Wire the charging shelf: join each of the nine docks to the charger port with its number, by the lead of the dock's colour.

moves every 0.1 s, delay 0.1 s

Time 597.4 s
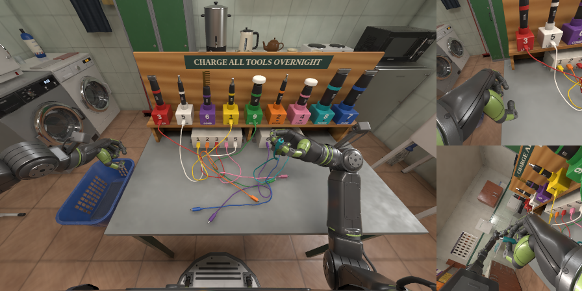C546 R535565315417469454451503587001t517535607i519556608m507545562r490543555l478542551e579625255 L413602333544588516528504404017t517476606i517431608m507457574r490460566l479460559e362552235 E500546

R509485501496503508500
R505491500497502505500
hold
R501499500500500500500
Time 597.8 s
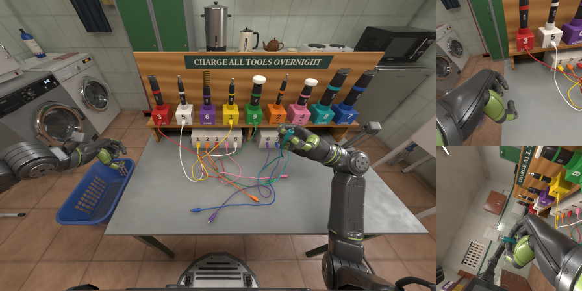C546 R537560315418461458454503589001t517535607i519556608m507545562r490543555l478542551e578625254 L413602333544588516528504404017t517476606i517431608m507457574r490460566l479460559e362552235 E500546

hold
hold
R501500499
hold
R504498500500501500500
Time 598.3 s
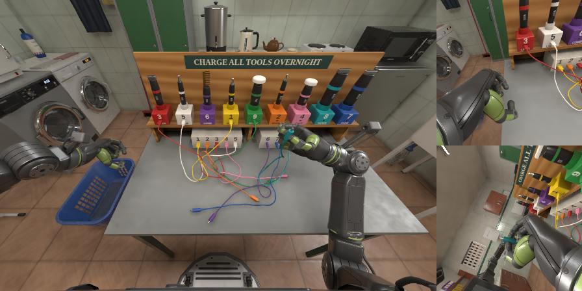C546 R537560315418461458453503588001t517535607i519556608m507545562r490543555l478542551e578625254 L413602333544588516528504404017t517476606i517431608m507457574r490460566l479460559e362552235 E500546

R512493503500504500500
R522487506500507500500
R533482509500510500500
R540478512500512500500
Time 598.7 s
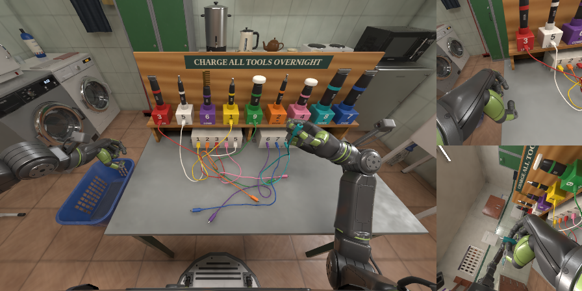C546 R546555318414462467463503593001t517535607i519556608m507545562r490543555l478542551e583623255 L413602333544588516528504404017t517476606i517431608m507457574r490460566l479460559e362552235 E500546

R543476513501513500500
R543476513501513500500
R542476513500513501500
R543476513500514501500
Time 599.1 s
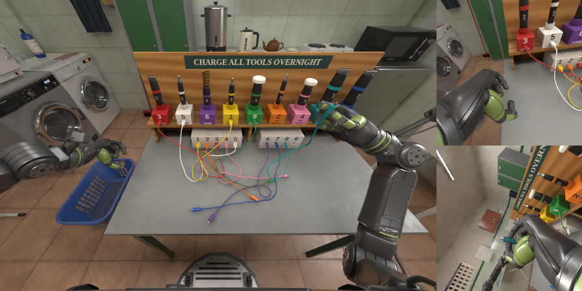C546 R564545325409462484482503598001t517535607i519556608m507545562r490543555l478542551e592617258 L413602333544588516528504404017t517476606i517431608m507457574r490460566l479460559e362552235 E500546

R543478513500514500500
R538481511500512500500
R522489506500507501500
hold
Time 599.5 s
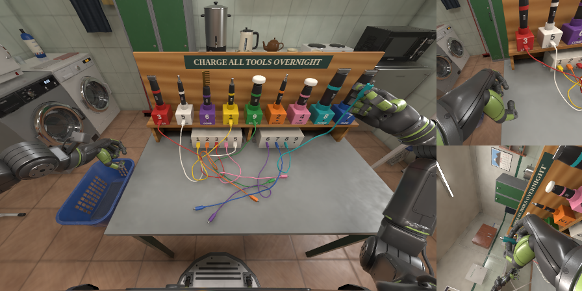C546 R579538331407462499498502600001t517535607i519556608m507545562r490543555l478542551e599611260 L413602333544588516528504404017t517476606i517431608m507457574r490460566l479460559e362552235 E500546

hold
hold
hold
R500500499
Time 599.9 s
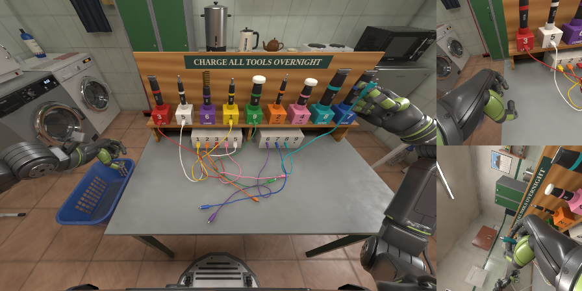C546 R579537331408462500499503600001t517535607i519556608m507545562r490543555l478542551e599611259 L413602333544588516528504404017t517476606i517431608m507457574r490460566l479460559e362552235 E500546

hold
R500500499
hold
hold
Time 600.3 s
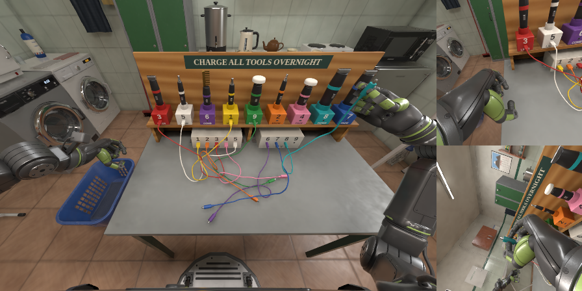C546 R579538331408462500499503600001t517535607i519556608m507545562r490543555l478542551e599612259 L413602333544588516528504404017t517476606i517431608m507457574r490460566l479460559e362552235 E500546

hold
hold
R521498505500507500500
R541499510500513499500
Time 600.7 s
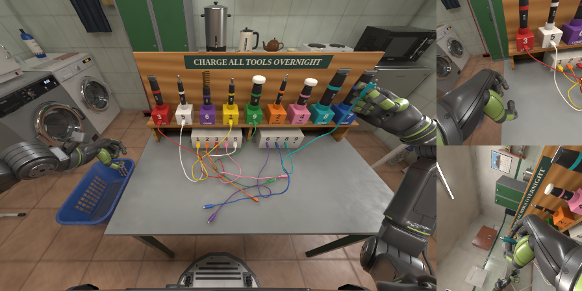C546 R583538332408462503503503600001t517535607i519556608m507545562r490543555l478542551e600611259 L413602333544588516528504404017t517476606i517431608m507457574r490460566l479460559e362552235 E500546

R549506510500515499500
R548512509500515500500t503519488i504481487
R546516510500515500500t503518490i504483489
R544517509500514500500t503521487i504480486
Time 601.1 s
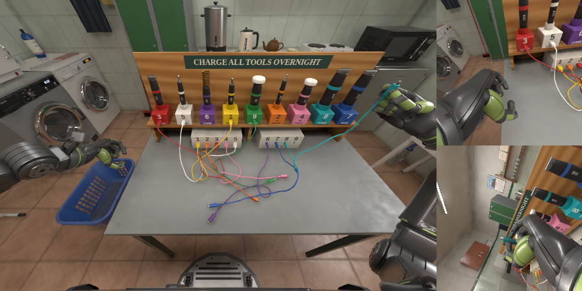C546 R604542337410463524525502597001t517535606i519556608m507545562r490543555l478542551e602610257 L413602333544588516528504404017t517476606i517431608m507457574r490460566l479460559e362552235 E500546

R544518509500514500500
R544519509500515500500
R542519509499516498500t503517490i503483489
R536520508498516495500t503519488i503482487
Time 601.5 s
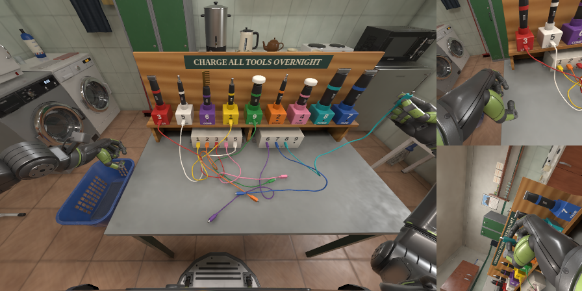C546 R623551342417464543546502589001t517535606i519556608m507545562r490543555l478542551e603609256 L413602333544588516528504404017t517476606i517431608m507457574r490460566l479460559e362552235 E500546

R524518507496515492500t504522486i504479485
R512516505493513490500t504525483i505477482
R502514502492511488500
R495513501491510487500t504521487i504480486m500500499r499501499l500501499
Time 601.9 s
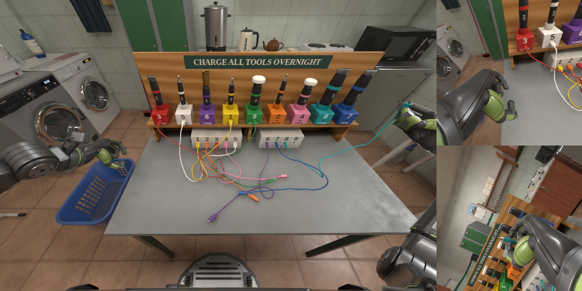C546 R630560345424481562563501578000t517535606i519555608m507545562r490543555l478542551e604610252 L413602333544588516528504404017t517476606i517431608m507457574r490460566l479460559e362552235 E500546

R493512502490510487500t503517490i503484490
R493512502489510488500t503516491
R493512502489510489500m500500501l500500501
R493512502489510489500
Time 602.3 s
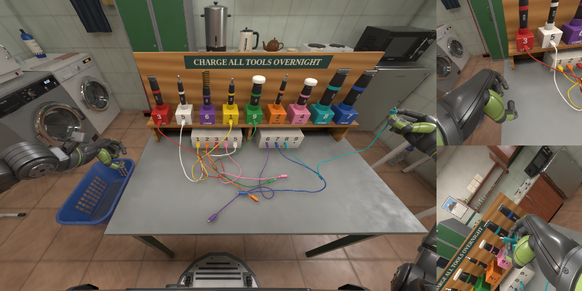C546 R628566347433505574574500567001t517535607i519556608m507545561r489544555l478543550e606609244 L413602333544588516528504404017t517476606i517431608m507457574r490460566l479460559e362552235 E500546

R492512502488509489500r500499501e504498490
R492512503488509489500e504497493
R493513503487510490500
R492513503487510490500
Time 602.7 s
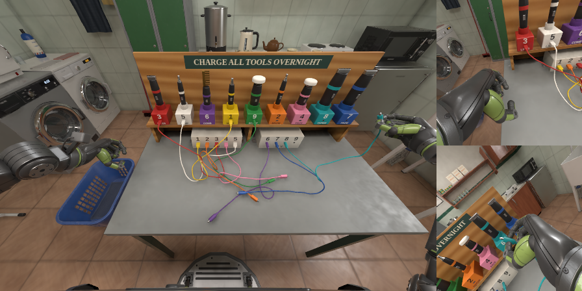C546 R625573348447530579583499556001t517535607i519556608m507545562r490543556l477542551e608608240 L413602333544588516528504404017t517476606i517431608m507457574r490460566l479460559e362552235 E500546

R492513504487509491500
R493513504486509492500t503518489i503483489
R493513504486510492500
R492513504486510492500
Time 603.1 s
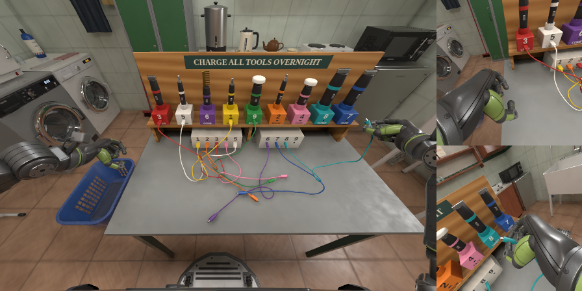C546 R623580350464552578590498543001t517535607i519556608m507545562r490543556l477542551e611605242 L413602333544588516528504404017t517476606i517431608m507457574r490460566l479460559e362552235 E500546

R492513505485509493500t503516490i503484490
R493512505485509494500t503518489i503483489
R493513505485509494500t503521487i504480486
R493514505485509494500t504524484i505478483
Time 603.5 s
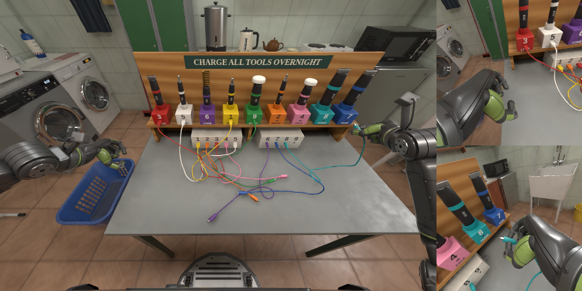C546 R620587351481571568595497530001t517535606i519556608m507545562r490543556l477542551e614599249 L413602333544588516528504404017t517476606i517431608m507457574r490460566l479460559e362552235 E500546

R493514505484510495500t504521487i504480486
R492513505484510496500t505524484i505478484
R493513505485509497500t504521487i505481487
R493514506484509497500i504481487
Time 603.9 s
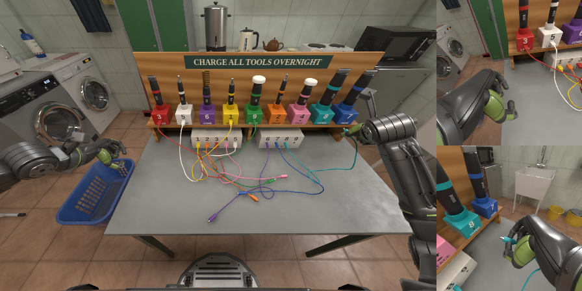C546 R618594353495586551599496516001t517535606i519555608m507545562r490543556l477542551e613595261 L413602333544589516528504404017t517476606i517431608m507457574r490460566l479460559e362552235 E500546

R493514509484509497500t503518490i504483490r500501499
R493513513485509498500t502516491i503485491r500501500
R495512522488508499500i503485490
R496509531491505499500
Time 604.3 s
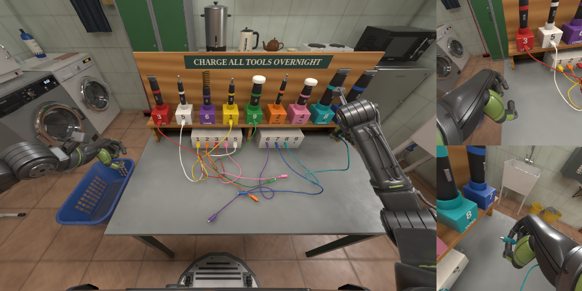C546 R616601358503595531600495504001t517535607i519556609m507545562r490544556l477542551e605592277 L413602333544589516528504404017t517476606i517431608m507457574r490460566l479460559e362552234 E500546

R497505529495502500500t503518489i504483488
R499502522499501500500t504521487i504480486
R501500511t504524484i505478483
Rt503520488i504481487m500500499r500500499l501500499
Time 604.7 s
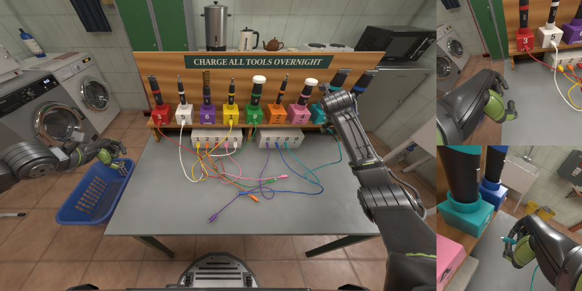C546 R615603368504596526600495501001t518535606i519555608m507545562r490544556l477542551e599589286 L413602332544588516528504404017t517476606i517431608m507457574r490460566l479460559e362552234 E500546

R501499499t502516491i503485490
Rl501500500
Rm500500501
hold
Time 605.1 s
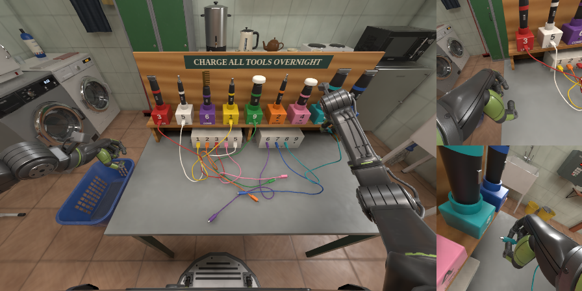C546 R615603368504596527600495501001t517535607i519556608m507545562r490544555l478542550e599589286 L413602333544588516528504404017t517476606i517431608m507457574r490460566l479460559e362552234 E500546

R501499502501501500500
R503499508503503500500t502514492i502486491r500500501 L501499499
R504498513504504500500t502514493i502487492
R504498515504505500500t502513493
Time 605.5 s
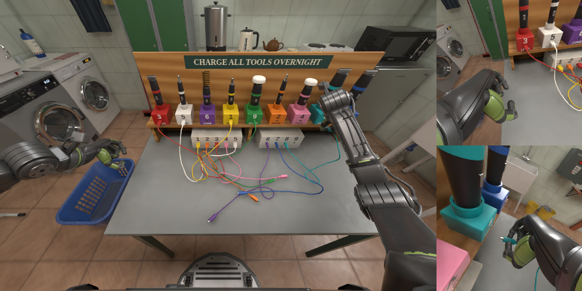C546 R616603372505595530600495498001t517534607i519556609m507545563r490544556l478542551e597589288 L413602333544588516528504404017t517476606i517431608m507457574r490460566l479460559e362552234 E500546

R504499514504505500500
R504499512504504500500i502488493
R503498509503502500500t502513494
R502498506502501500500
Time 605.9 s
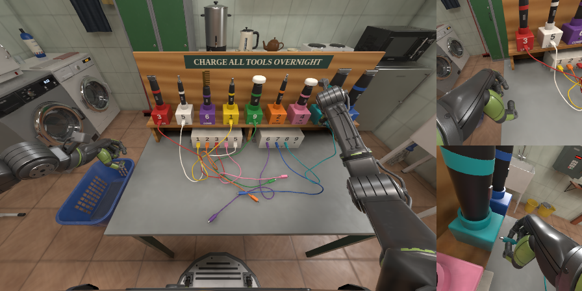C546 R618603378507594534600495492001t517534607i520556609m507545563r490544556l478542551e594587292 L413602333544588516528504404017t517476606i517431608m507457574r490460566l479460559e362552234 E500546

R500498503t502512494
R499497501
Rt503515492i501486491
R500500501t503517490i502484489
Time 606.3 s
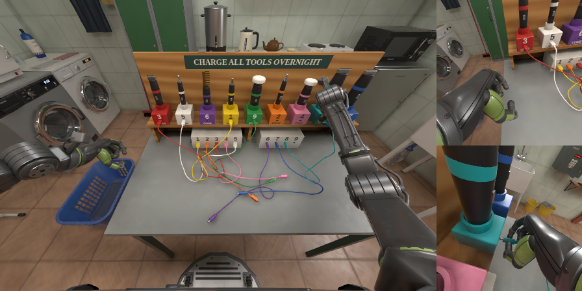C546 R618602379507594535599495491001t517534607i520556609m507545563r490544556l478542551e593586293 L413602333544588516528504404017t517476606i517431608m507457574r490460566l479460559e362552235 E500546

R501502501t504519489i503482488
R501502501t504521487i503481486
R501501501t505523486i505479485
R500499502500501500500t505524485i505479484
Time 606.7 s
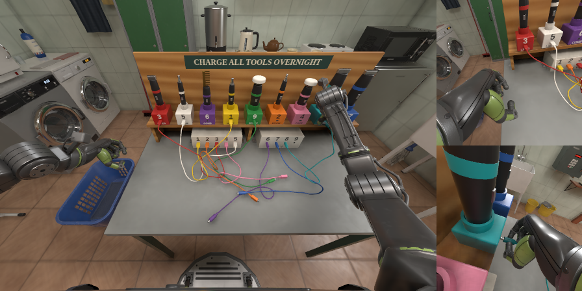C546 R618603379507593535599495491001t516535606i519555608m507545563r490544556l478542551e593586293 L413602333544588516528504404017t517476606i517431608m507457574r490460566l479460559e362552235 E500546

R499498503500502500500
hold
R499499503t507523485
R499500503500500500500
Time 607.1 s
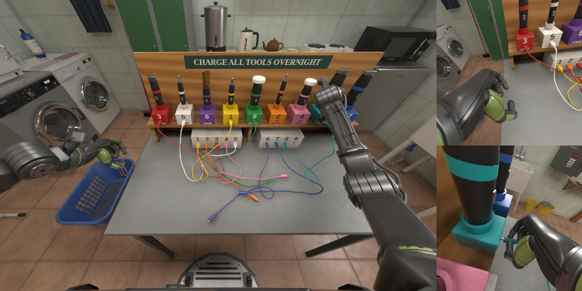C546 R618603379508593535599495489000t515535606i519555608m507545563r490544556l478542551e592586294 L413602333544588516528504404017t517476606i517431608m507457574r490460566l479460559e362552235 E500546

hold
hold
R499498504500500500500
R499498506500501500500
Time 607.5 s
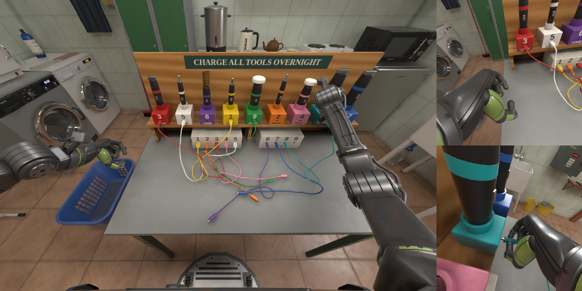C546 R618603380508594534599495488000t515535606i519555608m507545563r490544556l478542551e592586294 L413602333544588516528504404017t517476606i517431608m507457574r490460566l479460559e362552235 E500546

hold
R499499505
hold
hold
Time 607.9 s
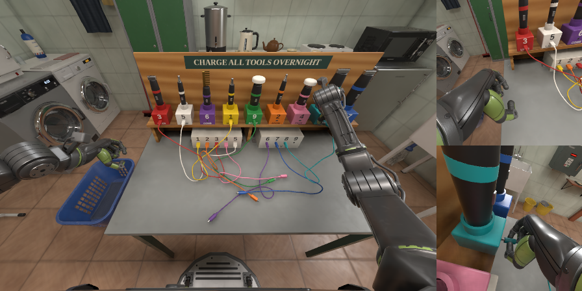C546 R618603380509594534599495487000t514535606i519555608m507545563r490544556l478542551e592585295 L413602333544588516528504404017t517476606i517431608m507457574r490460566l479460559e362552235 E500546

hold
hold
R499499498
R499499492e508503493
R500500489e509503492
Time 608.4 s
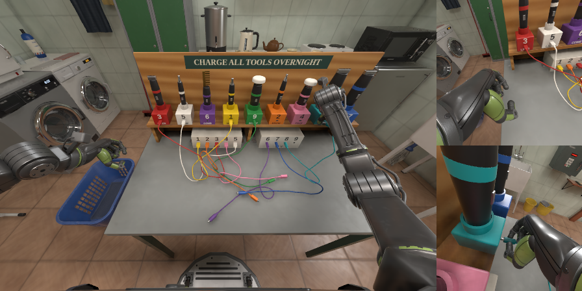C546 R618603378509593535599495488000t517535607i519555608m507545563r490544556l478542551e593586293 L413602333544588516528504404017t517476606i517431608m507457574r490460566l479460559e362552234 E500546

R501499489t505520488i504482488r500500499
R500499492t504516491i503486491m500500498l500500499
Rt503512494i502489494m500500499
L500499499
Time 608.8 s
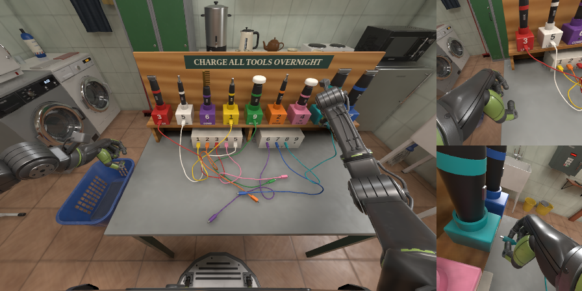C546 R618603375509593535599495488001t520534607i519556608m507545561r490543555l478542550e595587291 L413602333544588516528504404017t517476606i517431608m507457574r490460566l479460559e362552234 E500546

Rt501512494
hold
Ri500488492m500500501l501500501
hold
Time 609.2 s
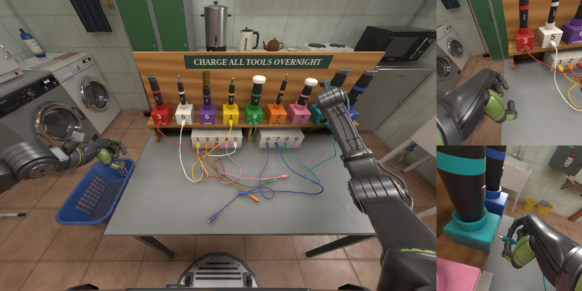C546 R618603375509593534599495488001t519534607i521556609m507545562r490543555l478542550e595587291 L413602333544588516528504404017t517476606i517431608m507457574r490460566l479460559e362552234 E500546

hold
R501498498
hold
hold
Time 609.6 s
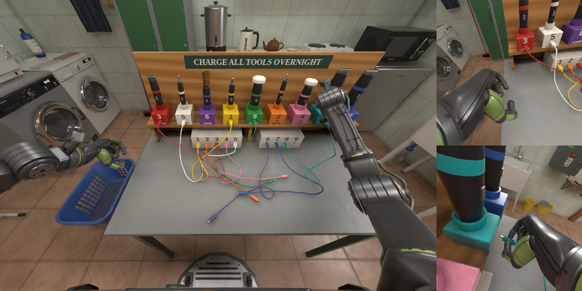C546 R618603375509593534599495488001t520534607i519556609m507545562r490543555l478542551e595587291 L413602333544588516528504404017t517476606i517431608m507457574r490460566l479460559e362552234 E500546

R501499499
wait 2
R501498501500498500500
R501498502499495501500
R501498503499492501500
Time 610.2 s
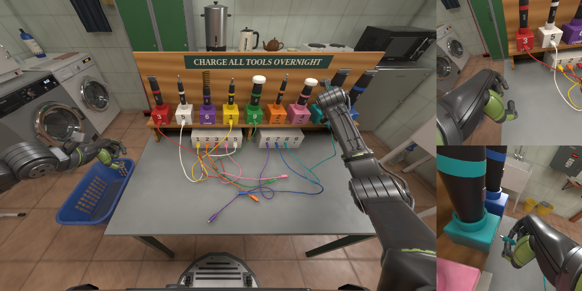C546 R618602376507594534600496491001t520534607i519556609m507545562r490543555l478542551e596587290 L413602333544588516528504404017t517476606i517431608m507457574r490460566l479460559e362552234 E500546

R500498504499491501500
R500498503499492501500
R500498502500495500500
R501498503500497500500
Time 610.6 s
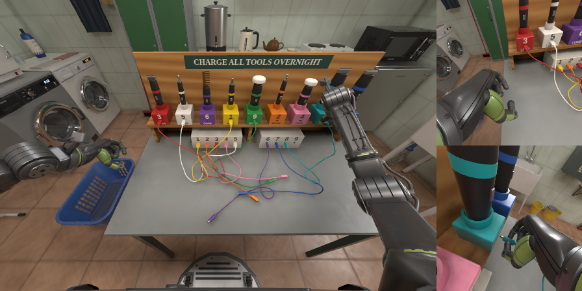C546 R618602377502594533600497502001t520534607i519556609m507545562r490543555l478542551e597586290 L413602333544588516528504404017t517476606i517431608m507457574r490460566l479460559e362552234 E500546

R500499503t500512494
R499497502
R498497500t500513494i503487492
R499499500t501515492i503485490
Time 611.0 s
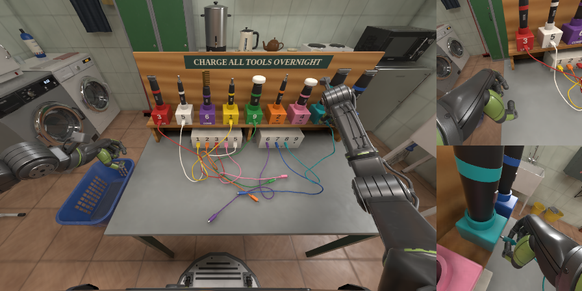C546 R618601378502594533600497504001t519534607i518556609m507545562r490543555l478542551e596586291 L413602333544588516528504404017t517476606i517431608m507457574r490460566l479460559e362552234 E500546

R501502500t501518490i504483488
R502503500t502520489i504482486
R503503500t503521487i505480484
R503503500t503523486i505478483
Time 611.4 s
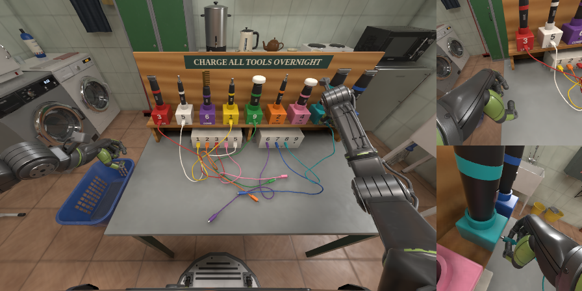C546 R618602379502594533600497504001t517535606i519555608m507545562r490543555l478542551e596586290 L413602333544588516528504404017t517476606i517431608m507457574r490460566l479460559e362552235 E500546

R502503500t504523486
R500500500i505479484
R499497500t504521487i505480485
R499495500500501500500t503518490i504483488
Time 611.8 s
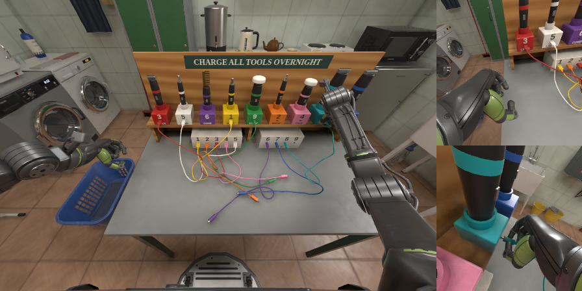C546 R619603379502594533600497504001t517535606i519555608m507545562r490543555l478542551e596586290 L413602333544588516528504404017t517476606i517431608m507457574r490460566l479460559e362552234 E500546

R498495501500502500500t503520489i504481487
R498496502t503522487i505479485
Rt503523485i505478483
R498498502501500500500
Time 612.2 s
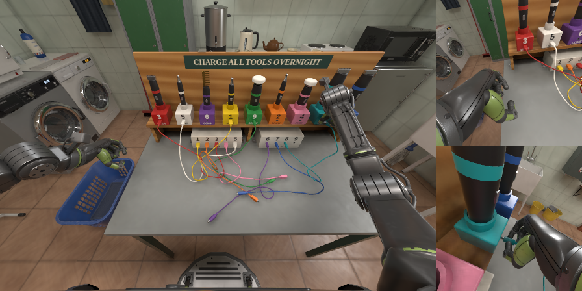C546 R619603379502595533600497501000t517535607i519556608m507545562r490543555l478542551e595585292 L413602333544588516528504404017t517476606i517431608m507457574r490460566l479460559e362552235 E500546

hold
hold
hold
R498497503501505500500t505529479i507473476r500500501
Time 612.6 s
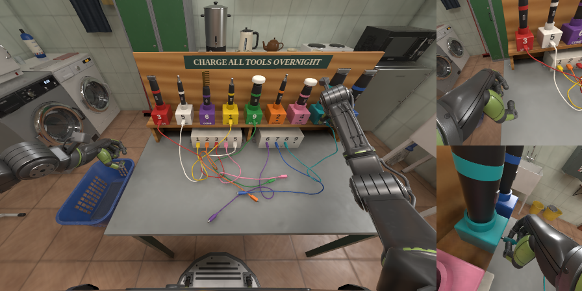C546 R618603379502594533600497501000t517535606i519556608m507545562r490543555l478542551e595586292 L413602333544588516528504404017t517476606i517431608m507457574r490460566l479460559e362552235 E500546

R496496504502510500500t505530477i507472474
R496496506503508499500
R497496508503503499500i508471473
R499497509504500500500
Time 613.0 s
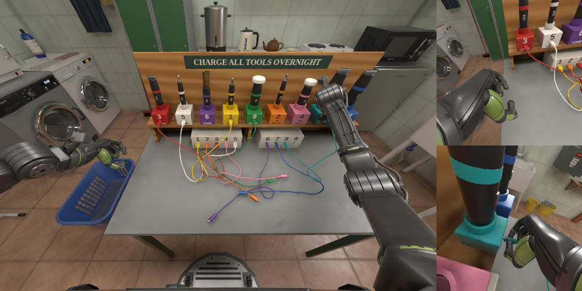C546 R618602381507593535599497490000t515537606i518557608m507545562r490543556l478542551e592585295 L413602333544588516528504404017t517476606i517431608m507457574r490460566l479460559e362552235 E500546

R500498510504498500500
R500499510504499500500
R499500510
R497499511502500500500
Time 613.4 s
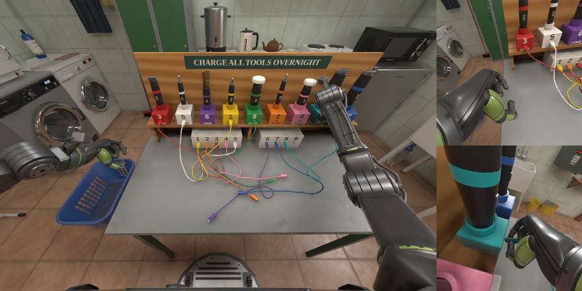C546 R618603383507592539599497490000t512538605i518558608m507545562r490543556l478542551e592586295 L413602333544588516528504404017t517476606i517431608m507457574r490460566l479460559e362552236 E500546

R496499511502499500500
R497498511
R498498510
hold
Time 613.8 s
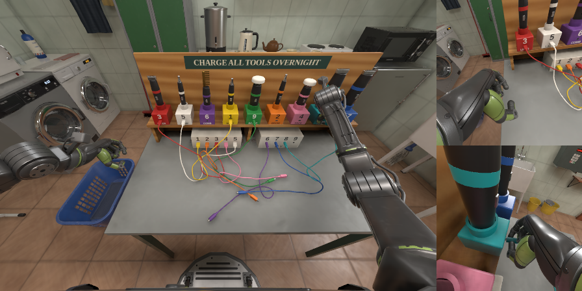C546 R618603383507591540599497489000t510539605i518558608m507545562r490543556l478542551e592586296 L413602333544588516528504404017t517476606i517431608m507457574r490460566l479460559e362553236 E500546

hold
R499498507
R499498504
R500497501
R501497499
